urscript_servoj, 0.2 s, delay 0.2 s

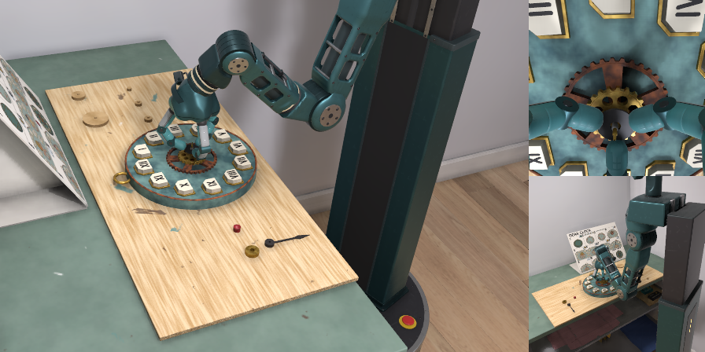R joints 16 11 124 -22 -99 -156, 424 -140 53, 0 0 -100, -64 77 0, 25, tips 0 -22 136, 17 10 136, -18 10 136. Torso joints 619. Base. Camera 1219 749 889, -61 -53 -60, -70 71 9
servoj([0.2782, 0.1919, 2.1578, -0.3762, -1.7277, -2.7249])
rq_move(212)
set_thumb([0.000, -0.022, 0.136])
set_index([0.017, 0.010, 0.136])
set_middle([-0.018, 0.010, 0.136])
set_torso([0.619])
set_base([0.000, 0.000, 0.0000])

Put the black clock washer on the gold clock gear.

servoj([0.2786, 0.1698, 2.1328, -0.3735, -1.6820, -2.7075])
rq_move(238)
set_thumb([0.000, -0.019, 0.135])
set_index([0.014, 0.008, 0.134])
set_middle([-0.013, 0.008, 0.134])
set_base([0.000, 0.000, -0.0001])
